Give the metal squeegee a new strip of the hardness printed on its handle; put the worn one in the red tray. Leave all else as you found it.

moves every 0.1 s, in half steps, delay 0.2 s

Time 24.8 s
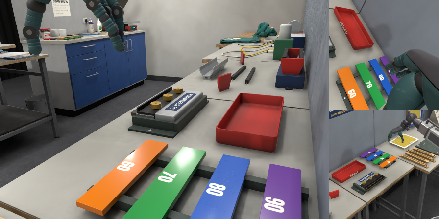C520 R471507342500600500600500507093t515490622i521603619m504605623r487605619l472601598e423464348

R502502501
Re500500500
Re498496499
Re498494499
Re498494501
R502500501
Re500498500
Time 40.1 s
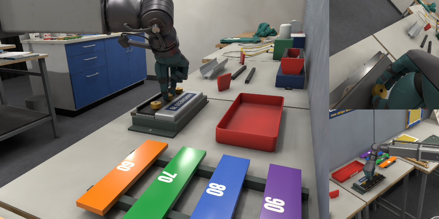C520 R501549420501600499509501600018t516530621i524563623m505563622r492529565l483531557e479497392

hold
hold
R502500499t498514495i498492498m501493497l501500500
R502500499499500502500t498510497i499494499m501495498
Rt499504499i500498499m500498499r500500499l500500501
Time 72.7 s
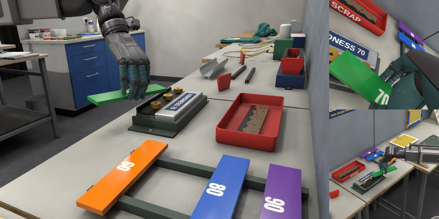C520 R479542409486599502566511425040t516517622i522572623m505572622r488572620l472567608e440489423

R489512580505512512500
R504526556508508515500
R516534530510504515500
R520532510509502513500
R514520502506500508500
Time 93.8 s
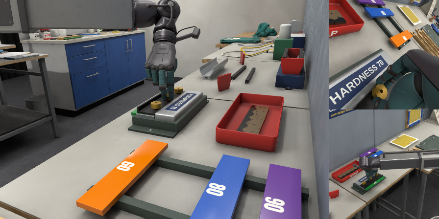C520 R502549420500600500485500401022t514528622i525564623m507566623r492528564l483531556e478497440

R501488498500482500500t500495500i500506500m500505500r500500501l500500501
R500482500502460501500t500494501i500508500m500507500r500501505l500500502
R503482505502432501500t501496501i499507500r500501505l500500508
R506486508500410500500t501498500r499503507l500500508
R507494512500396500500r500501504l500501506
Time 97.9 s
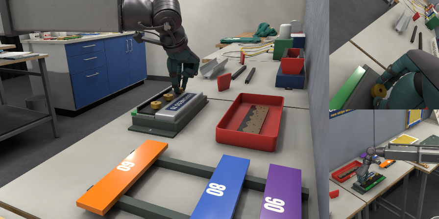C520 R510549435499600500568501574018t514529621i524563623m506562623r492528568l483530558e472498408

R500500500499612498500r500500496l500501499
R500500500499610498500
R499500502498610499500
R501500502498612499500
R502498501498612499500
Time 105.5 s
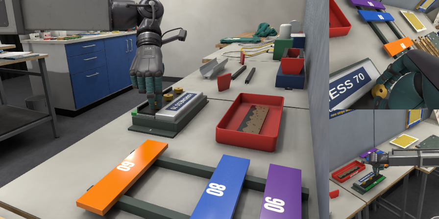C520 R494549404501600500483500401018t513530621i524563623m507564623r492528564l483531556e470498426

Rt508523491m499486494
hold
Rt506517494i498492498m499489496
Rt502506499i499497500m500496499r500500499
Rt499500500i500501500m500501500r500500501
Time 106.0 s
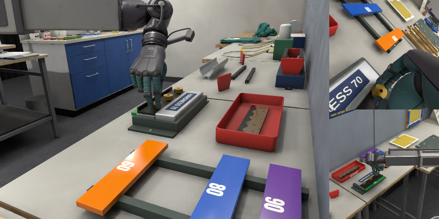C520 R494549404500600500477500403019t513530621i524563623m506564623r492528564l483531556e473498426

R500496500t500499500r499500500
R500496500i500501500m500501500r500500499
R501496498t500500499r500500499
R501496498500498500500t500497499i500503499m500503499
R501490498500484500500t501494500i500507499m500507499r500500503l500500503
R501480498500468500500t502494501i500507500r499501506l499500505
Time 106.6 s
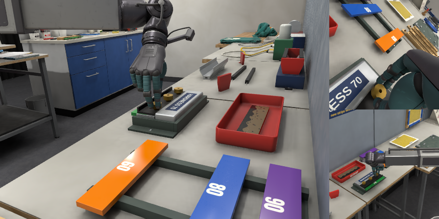C520 R494549404500600500477500403023t512528621i524565623m507566624r492528565l483531557e472497426

R497466495500452500500t502497501r499500506l499501510
R493454488500442500500r499502508l500500506
R483444472500440500500t501496500i500504500m500504500r500502505
R476438453500444500500t501493500i500507500m500507500r500502504l500501502
R469442436500452500500t500490500i500510500m500510500l500501505
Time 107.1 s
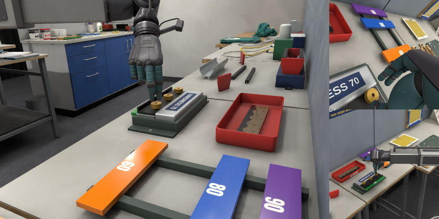C520 R493540402500600500515500401036t514522622i524573623m507573623r491530575l482531565e459488422

R465448429500462500500t500489500i500511500m500511500r500501502
R465454429500468500500t500489500i500511499m500511500
R469458436500472500500t500489500i500510499m500511500l500501502
R477470451500478500500t500489500i500510498m500511500
R485478466500484500500t500489500i500510498m500511500
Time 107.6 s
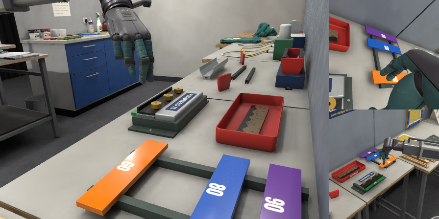C520 R485526385500600500551500414067t515507622i524589623m507589623r491532578l482532570e441477403

R493490481t500489500i500510497m500510500
Rt500492500m499507500
hold
hold
Rm500501500
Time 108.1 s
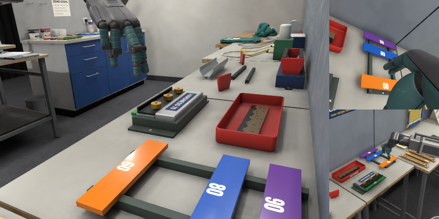C520 R482522379500600500559500419093t515491622i524603619m506604623r491532579l482532570e438475398

hold
hold
R502502499
hold
hold
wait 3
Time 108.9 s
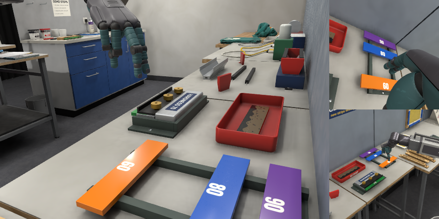C520 R482522379500600500559500419093t515490622i524603619m506605623r491532579l482532570e438475398

hold
hold
hold
hold
hold
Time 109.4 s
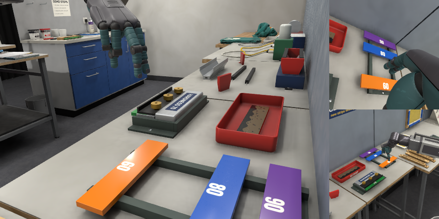C520 R482522379500600500559500419093t515490622i524603619m506605623r491532579l482532570e438475398

done
